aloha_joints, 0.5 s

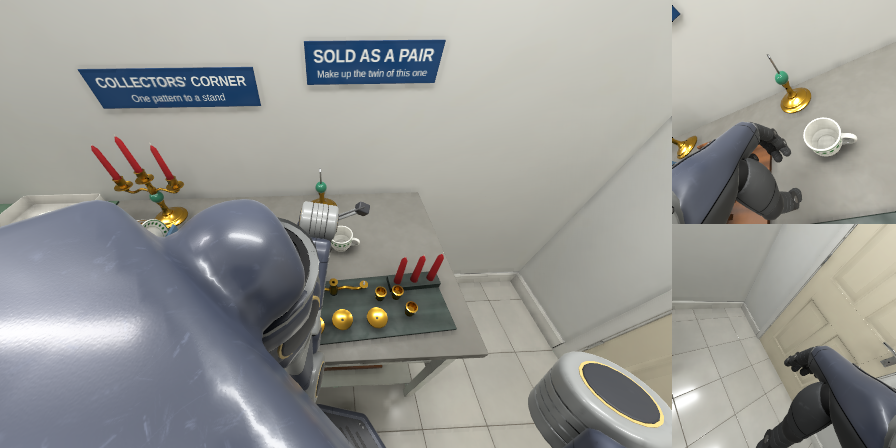R joints -26 72 86 123 -39 -103 -86, 398 -339 192, 0 0 -100, 100 0 0, 96, tips 15 -12 123, 21 106 124, 4 106 125, -13 107 122, -28 104 102. L joints 23 4 19 129 -15 -97 27, 305 447 134, 12 -4 -99, -27 -96 0, 43, tips 15 -18 124, 24 -76 125, 6 -76 125, -10 -40 66, -22 -39 60. Torso joints 621. Base. Head 55 46. Camera 79 67 664, 39 57 -72, 82 -57 0
[0.410, 0.067, 0.336, 2.249, -0.254, -1.689, 0.480, 0.45, 0.015, -0.018, 0.124, 0.024, -0.076, 0.125, 0.006, -0.076, 0.125, -0.010, -0.040, 0.066, -0.022, -0.039, 0.060, -0.460, 1.265, 1.504, 2.151, -0.685, -1.797, -1.504, 1.00, 0.015, -0.012, 0.123, 0.021, 0.106, 0.124, 0.004, 0.106, 0.125, -0.013, 0.107, 0.122, -0.028, 0.104, 0.102, 0.621, 0.000, 0.000, 0.000, 0.963, 0.804]

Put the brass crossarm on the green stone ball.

[0.203, -0.260, 0.102, 2.352, -0.503, -1.684, 0.836, 0.46, 0.015, -0.017, 0.124, 0.024, -0.076, 0.125, 0.006, -0.077, 0.125, -0.010, -0.040, 0.066, -0.021, -0.039, 0.060, -0.461, 1.265, 1.504, 2.148, -0.685, -1.795, -1.503, 1.00, 0.015, -0.012, 0.123, 0.021, 0.106, 0.124, 0.004, 0.106, 0.125, -0.013, 0.107, 0.122, -0.028, 0.104, 0.102, 0.621, 0.000, 0.000, 0.000, 0.962, 0.804]
